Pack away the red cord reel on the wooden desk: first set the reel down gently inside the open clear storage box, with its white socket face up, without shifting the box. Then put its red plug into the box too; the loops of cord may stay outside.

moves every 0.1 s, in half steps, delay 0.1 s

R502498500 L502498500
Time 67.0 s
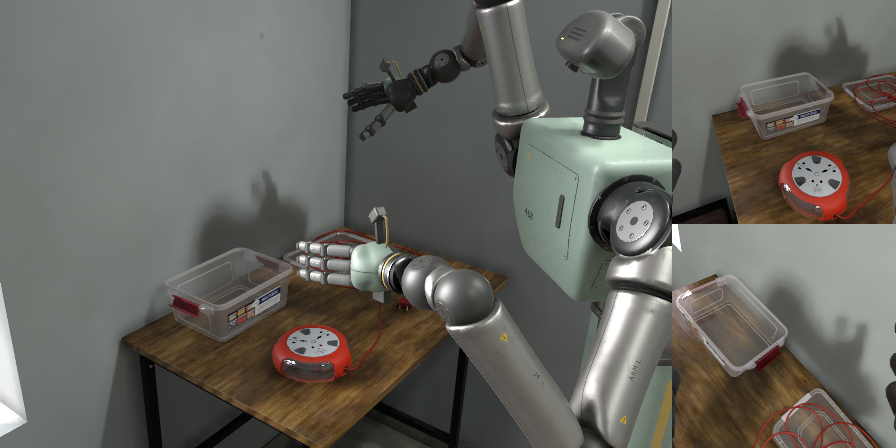C523 R519590635416554505484467593126t500425645i523574647m500574647r477574647e576509572 L504617497451522585587508548126t500576645i523426647m500426647r477426647e583656416

R502494500 L502494500
R502484500e498486500 L502484500e500486500
R504470500e496470502 L502470500e502470502
R504458500e496458500 L504458500e500458500
R504450502e500458494 L504448502e494454498
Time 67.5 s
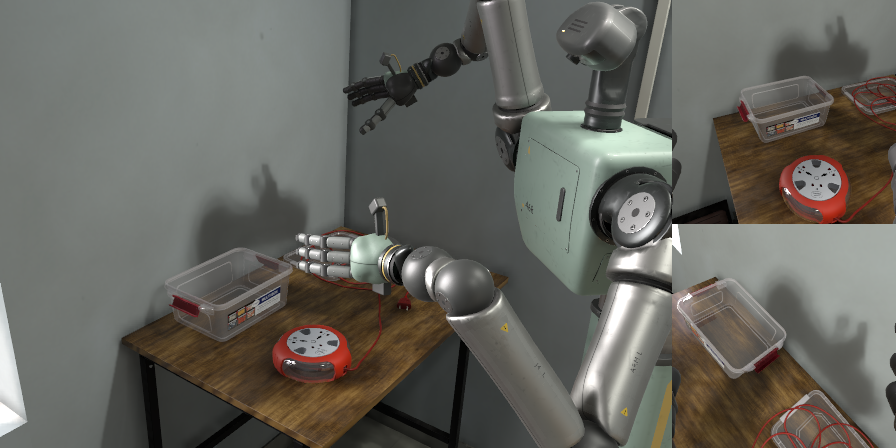C523 R519584635416554505484467593126t500425645i523574647m500574647r477574647e576503571 L504611497451522585587508548126t500576645i523426647m500426647r477426647e583650416

R502450500e500460494 L502450502e492454498
R502452500e498460496 L502454500e496456500
R502456500e498458500 L502456500e498458500
R502460500e498460500 L502458500e500460502
R504458500e498460500 L502456500e498460500
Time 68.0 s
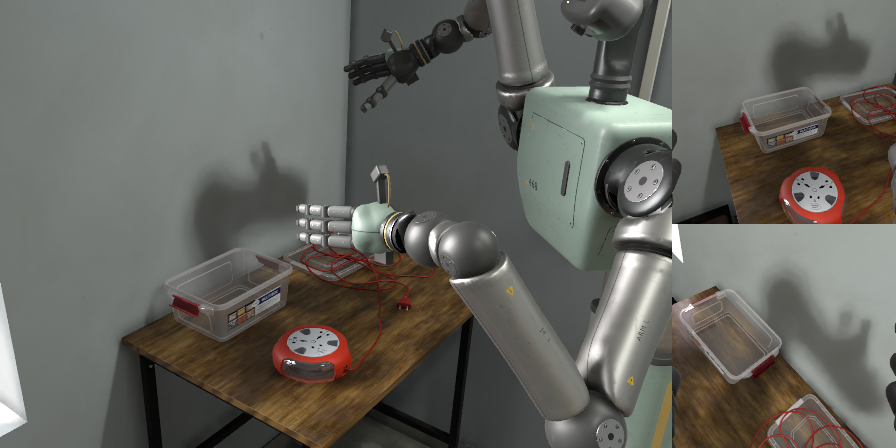C523 R518571635416554505484467593126t500425645i523574647m500574647r477574647e577492571 L504599497451522584587508548126t500576645i523426647m500426647r477426647e582638415

R504458502e496460500 L504458500e500460500
R502460502e496460502 L504460500e500460500
R502462500e496462500 L502460500e500462500
R502460500e498462498 L502458500e498460500
R502464500e496462502 L502464500e502464502
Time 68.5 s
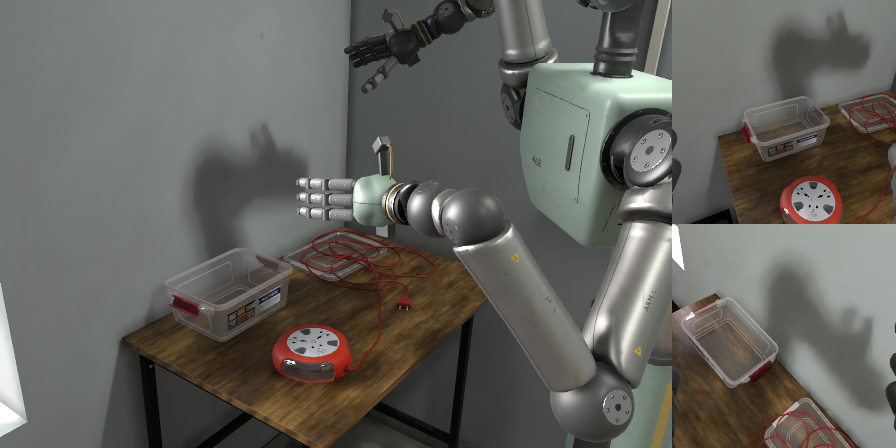C523 R518560635416554505484467593126t500425645i523574647m500574647r477574647e577481571 L504588497451522585587508548126t500576645i523426647m500426647r477426647e582626415

R504476500e492466508 L502478502e508472504
hold
hold
hold
hold
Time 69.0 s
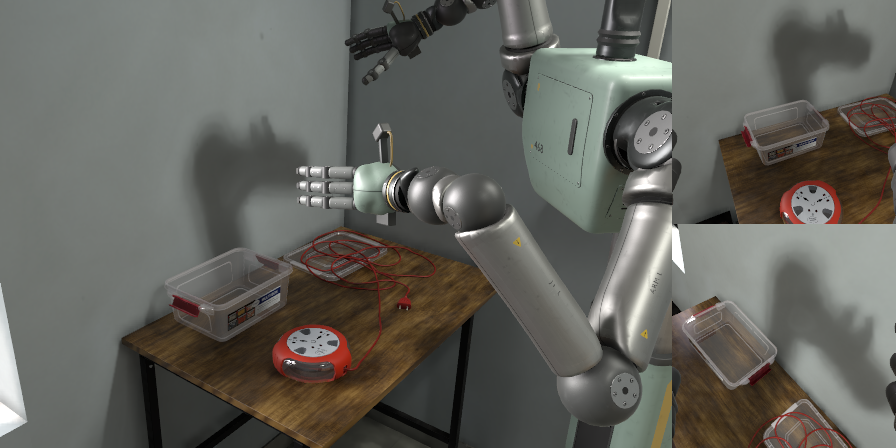C523 R519558635416554505484467593126t500425645i523574647m500574647r477574647e576477572 L504585498451522584587508548126t500576645i523426647m500426647r477426647e583623416

hold
Ri500501500m500501500r500501500
Rt500494497i500507497m500507497r500507497
Rt500484490i500516491m500516491r500516491
Rt500477483i500524485m500524485r500524485
Rt500477482i500523484m500523484r500523484
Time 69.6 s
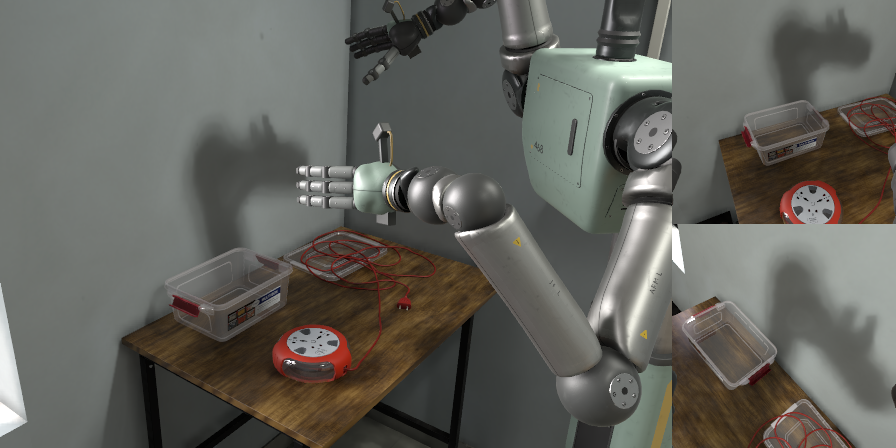C523 R519557635416554505484467593126t500421643i523579644m500579644r477579644e576477572 L504585498451522585587508548126t500576645i523426647m500426647r477426647e583623416

hold
hold
hold
hold
R480508507500504500500
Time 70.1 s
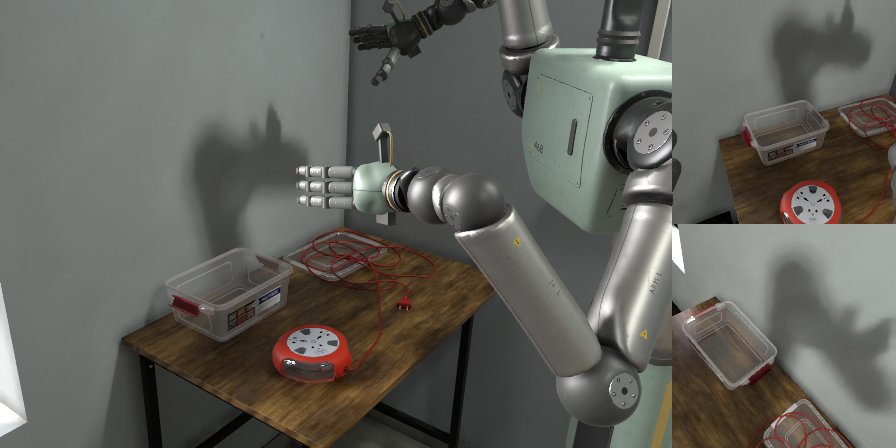C523 R519557635416554505484467593126t500398626i523602629m500602629r477602629e576477572 L504585497451522584587508548126t500576645i523426647m500426647r477426647e583623416

R457518514498510500500
R433528522496514500500
R417538525496518502500e427536492
R409548525496522502500e421546486 L502498500
R413554525498524504500
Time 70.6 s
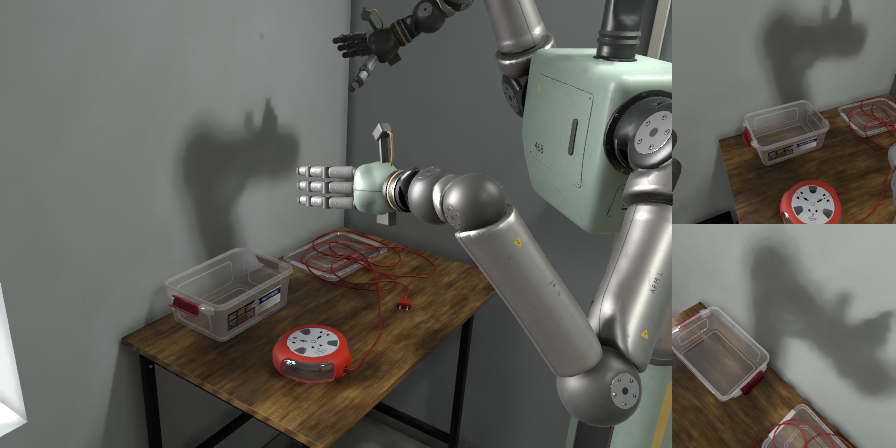C523 R502565641417554514496469595126t500398625i523602629m500602629r477602629e559485571 L504585498451522584587508548126t500576645i523426647m500426647r477426647e583623416

R421566519499524510500
R433580514499526514500
R451592511499526518500e420582474
R464604508499526522500e425590478
R488608509499520526500e426594502
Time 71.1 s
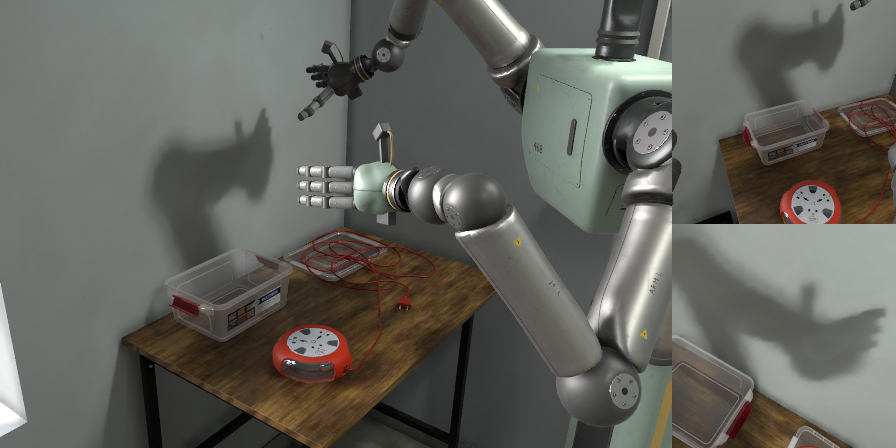C523 R483586645417545532521472594126t500398625i523602629m500602629r477602629e537505566 L504585497451522584587508548126t500576645i523426647m500426647r477426647e583623416

R509608510498514528500e432592532
R525592515495508524500e438598544
R529574518493502518500e440620539
R531556524493500512500
R527544524490498507500
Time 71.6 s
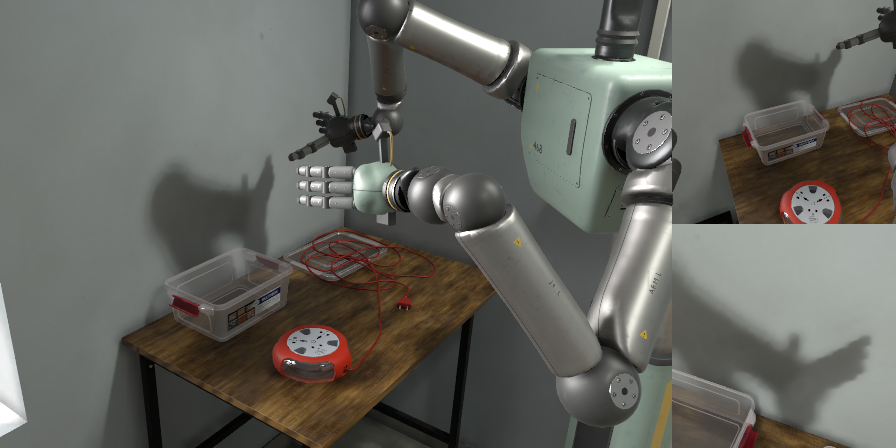C523 R485610649412529538534482593126t500398625i523602629m500602629r477602629e520537572 L504585498451522584587508548126t500576645i523426647m500426647r477426647e583623416

R521534519488496501500
R517528515488496499500e506666464
R521526521486498499500e525654477
R523524521484498495500e543658484
R521524517481496491500e560658495
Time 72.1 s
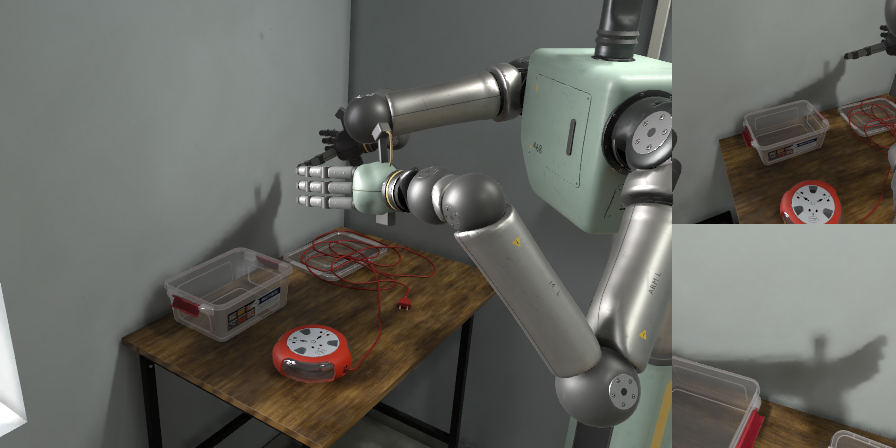C523 R489619654411534531531494595126t500398625i523602629m500602629r477602629e524589562 L504585497451522585587508548126t500576645i523426647m500426647r477426647e583623416

R518520505479498489500e574642504
R519518489479500485500e593640507
R518520469477500481500e610632504
R515520451477502479500e620612503
R512522437477506479500e631598517
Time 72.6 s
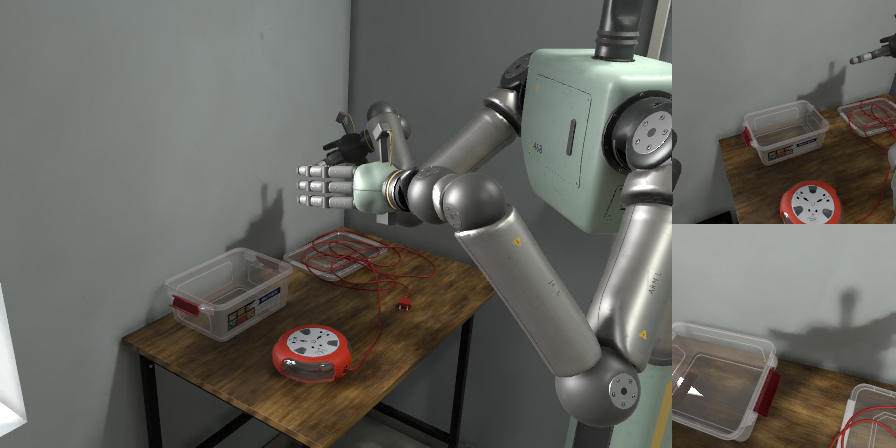C523 R492626650417553520528508596126t500398625i523602629m500602629r477602629e553628565 L504585497451522584587508548126t500576645i523426647m500426647r477426647e583623416

R506524428479508479500e634584536
R502530422481510479500e634566563
R499534418483510479500e623544589
R497538412485512479500
R493542408485512481500
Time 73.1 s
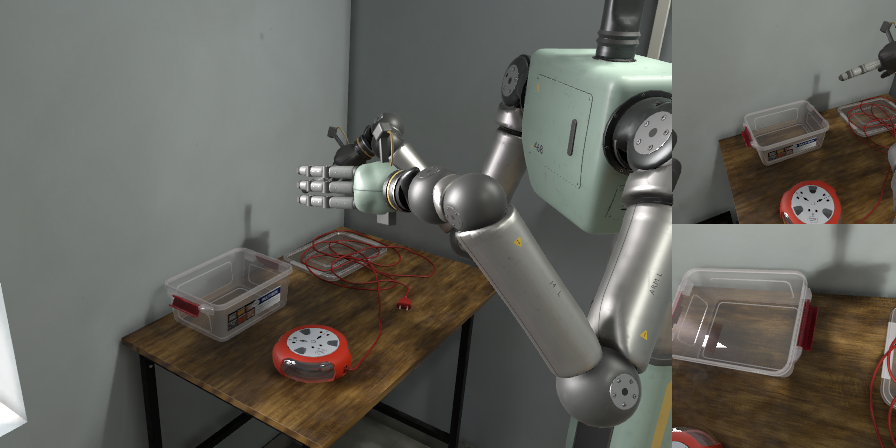C523 R493635628433573515539517590126t500398625i523602629m500602629r477602629e590644587 L504585497451522585587508548126t500576645i523426647m500426647r477426647e583623416

R493548406487514483500
R493550404489514483500
R495552406491514484500
R495554406493516486500
R495556406495516486500
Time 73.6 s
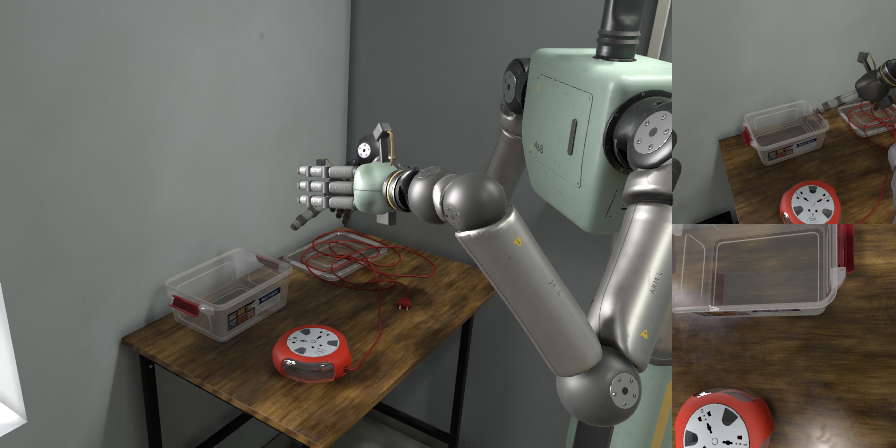C523 R492651602449584517554516582126t500398625i523602629m500602629r477602629e593636617 L504585497451522584587508548126t500576645i523426647m500426647r477426647e583623416

R495556410497516488500
R497558408499516490500
R497558410500516494500
R499560410502518494500
R503560408502518494500
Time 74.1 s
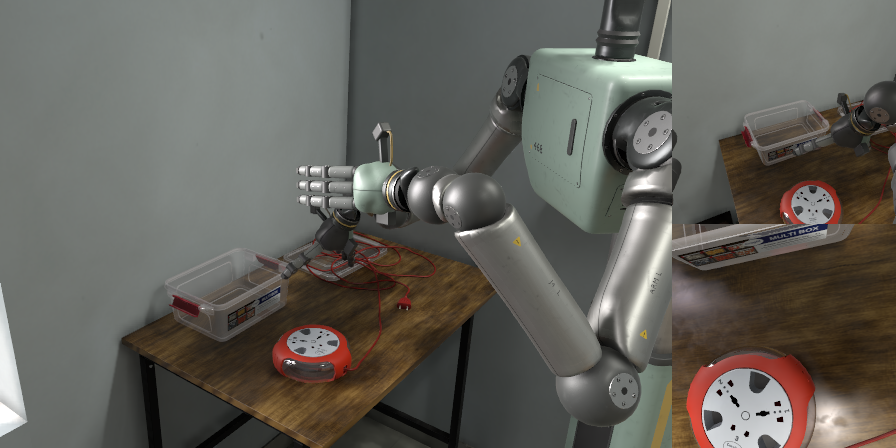C523 R492670579461589525569510572126t500398625i523602629m500602629r477602629e575630619 L504585497451522584587508548126t500576645i523426647m500426647r477426647e583623416

R505558410504516494500
R507556413504516494500
R508544427504516496500
R507532446504512498500
R506518470502506498500
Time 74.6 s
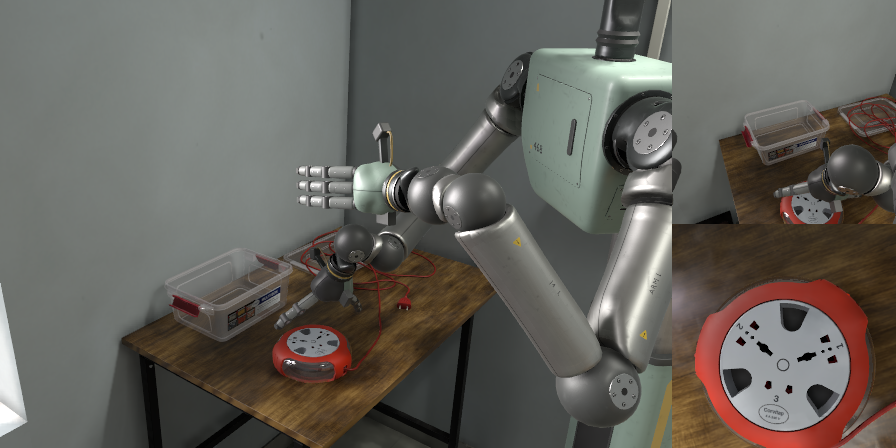C523 R493685557471589535580503560126t500398625i523602629m500602629r477602629e561631603 L504585497451522584587508548126t500576645i523426647m500426647r477426647e583623416

hold
R502498498500500500500
hold
hold
R497520512494500496500
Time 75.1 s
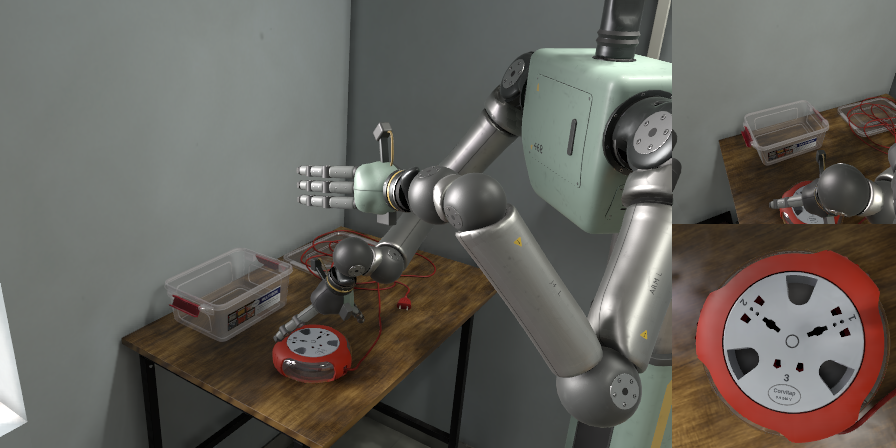C523 R494686555472589536581502559126t500398625i523602629m500602629r477602629e561631601 L504585497451522584587508548126t500576645i523426647m500426647r477426647e583623416

R491540525487500491500
R492554531485500489500
R491556527488500493500
R497552518494500496500
R500542508
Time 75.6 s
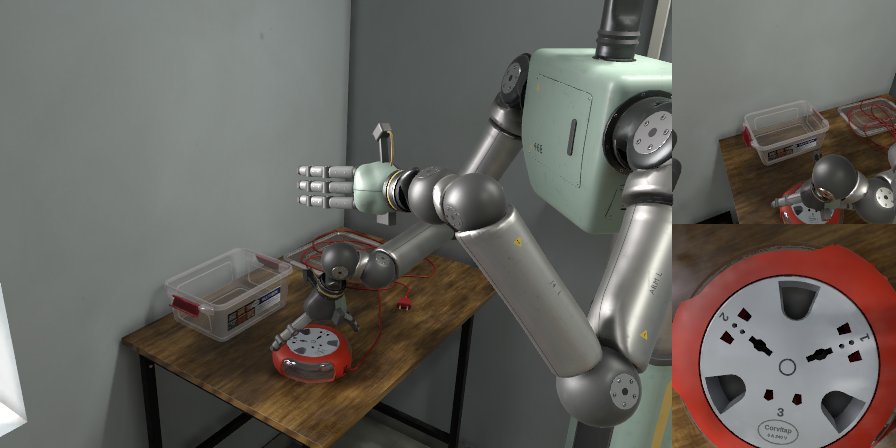C523 R491699560479594527581502559126t500398625i523602629m500602629r477602629e576640590 L504585497451522584587508548126t500576645i523426647m500426647r477426647e583623416

R502528502
R500520500
R502512502
hold
hold
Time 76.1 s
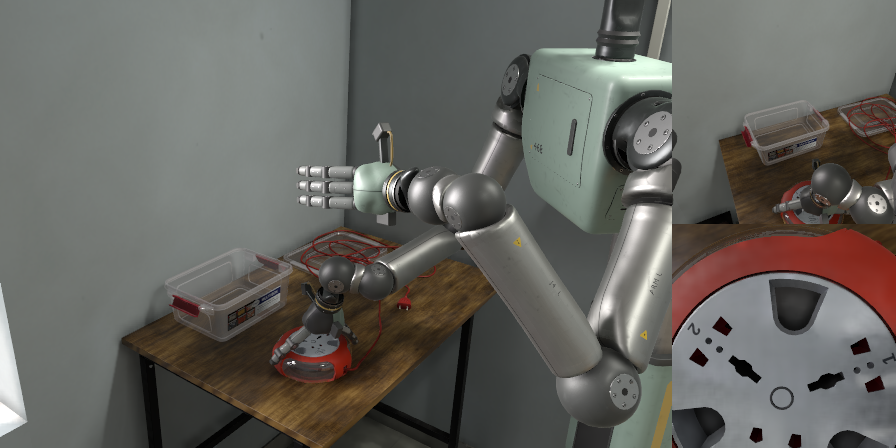C523 R491705560479594527581502559126t500398625i523602629m500602629r477602629e578642587 L504585497451522585587508548126t500576645i523426647m500426647r477426647e583623416

Rt500502502i500498502m500498502r500498502
Rt500505505i500494504m500494504r500494504
hold
Rt500506505
Rt500507505i500496502m500496502r500496502
Rt500502501i500496502m500496502r500496502
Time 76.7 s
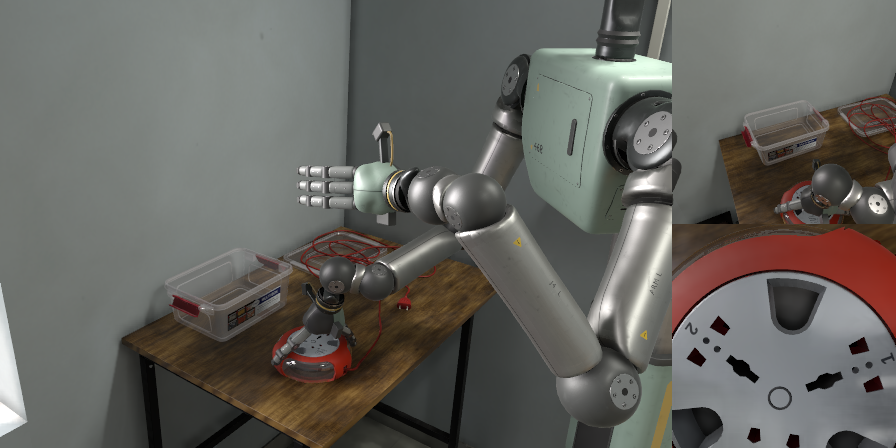C523 R491705560479594527581502559126t500402630i523596633m500596633r477596633e578642587 L504585497451522585587508548126t500576645i523426647m500426647r477426647e583623416

Ri500496502m500496502r500496502
Ri500496503m500501499r500501499
Rt500499500i500496503
Rt500499500i500495504
Ri500493504
Ri500494504
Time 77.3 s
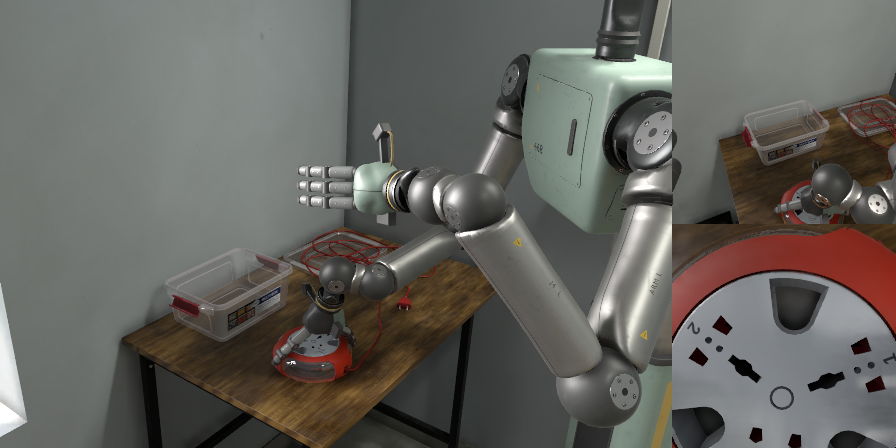C523 R491705560479594527581502559126t500402630i523589638m500594633r477594633e578642587 L504585497451522585587508548126t500576645i523426647m500426647r477426647e583623416

Rt500516510i500491505m500492505r500492505
Rt500533516i500483507m500483509r500484509
Rt500547518i500475509m500476511r500476511
Ri500474509r500478510
Rt500545516i500473510m500476510r500477510
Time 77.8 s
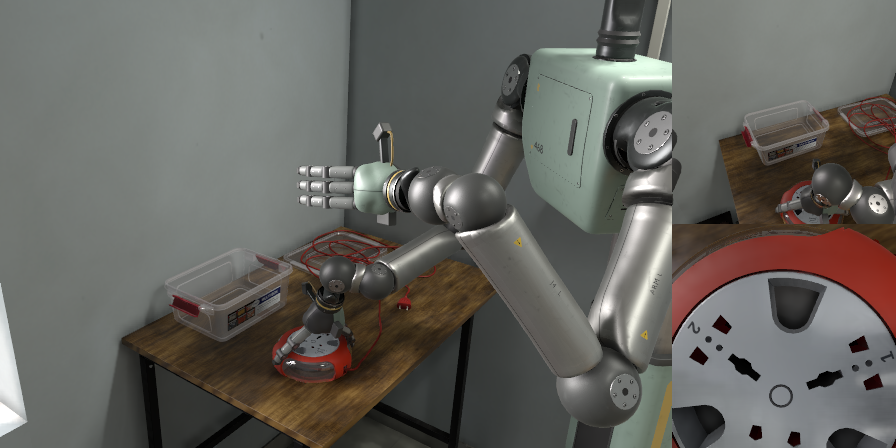C523 R491705560478594526581502559126t500406632i523586639m500591635r477590636e578641587 L504585497451522585587508548126t500576645i523426647m500426647r477426647e583623416

hold
hold
R500482502500496500500
R496460506500490500500
R489430513500484500500
R487408519500478500500
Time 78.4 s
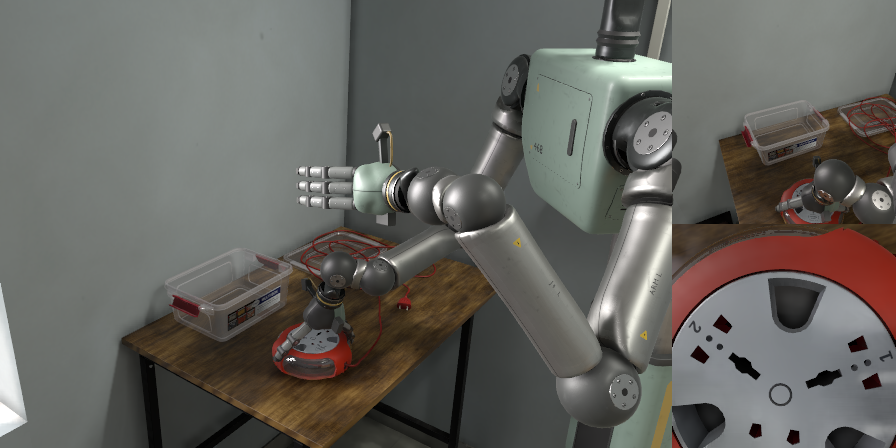C523 R490699561477594525578502563126t500406633i523586639m500590636r477590636e577640593 L504585497451522585587508548126t500576645i523426647m500426647r477426647e583623416

R480404529500474500500
R468406540500470500500
R457418549500468500500
R447430559500468500500
R440450568500470500500
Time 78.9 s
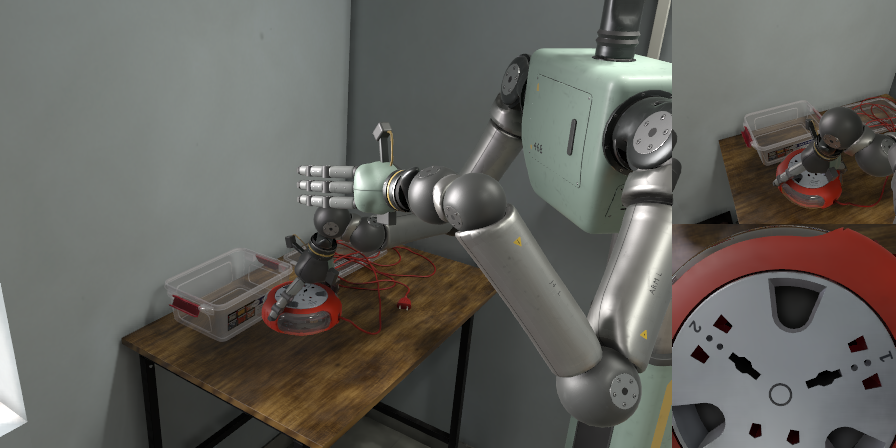C523 R481676571471594518558502582126t500406633i523586639m500590636r477590636e574639598 L504585497451522585587508548126t500576645i523426647m500426647r477426647e583623416

R434466572500472502500t500543516i500472510m500476511
R432480576502474502500
R432490578502476502500
R430498580500476502500
R430502578500476502500
